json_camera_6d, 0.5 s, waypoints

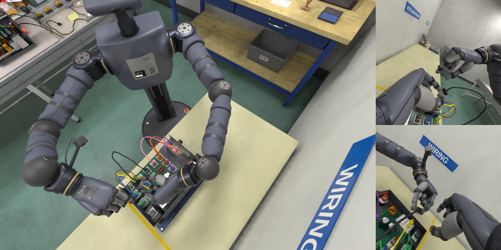R -190 218 522, 39 52 76, 83 16 -53, 23, tips 14 21 125, 15 74 126, 6 43 74, -10 40 66, -21 39 60. L -148 193 562, -84 -7 54, 34 -84 42, 4, tips 16 -32 124, 16 -58 125, 7 -45 63, -11 -43 55, -22 -42 51. Base. Camera 862, -8 -43 -90
{"right": {"position": [-0.190, 0.218, 0.522], "rotation": [0.396, -0.841, 0.369, 0.834, 0.160, -0.529], "gripper": 0.023, "thumb": [0.014, 0.021, 0.125], "index": [0.015, 0.074, 0.126], "middle": [0.006, 0.043, 0.074], "ring": [-0.010, 0.040, 0.066], "little": [-0.021, 0.039, 0.060]}, "left": {"position": [-0.148, 0.193, 0.562], "rotation": [-0.422, -0.531, -0.735, 0.340, -0.844, 0.415], "gripper": 0.004, "thumb": [0.016, -0.032, 0.124], "index": [0.016, -0.058, 0.125], "middle": [0.007, -0.045, 0.063], "ring": [-0.011, -0.043, 0.055], "little": [-0.022, -0.042, 0.051]}, "base": [0.000, 0.000, 0.000]}

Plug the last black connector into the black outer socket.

{"right": {"position": [-0.189, 0.218, 0.521], "rotation": [0.397, -0.840, 0.369, 0.831, 0.158, -0.534], "gripper": 0.023, "thumb": [0.014, 0.021, 0.125], "index": [0.015, 0.074, 0.126], "middle": [0.006, 0.043, 0.075], "ring": [-0.010, 0.040, 0.066], "little": [-0.022, 0.039, 0.059]}, "left": {"position": [-0.150, 0.195, 0.564], "rotation": [-0.408, -0.521, -0.750, 0.340, -0.849, 0.405], "gripper": 0.000, "thumb": [0.017, -0.044, 0.121], "index": [0.017, -0.048, 0.122], "middle": [0.007, -0.045, 0.063], "ring": [-0.011, -0.044, 0.055], "little": [-0.022, -0.042, 0.051]}, "base": [0.000, 0.000, 0.000]}
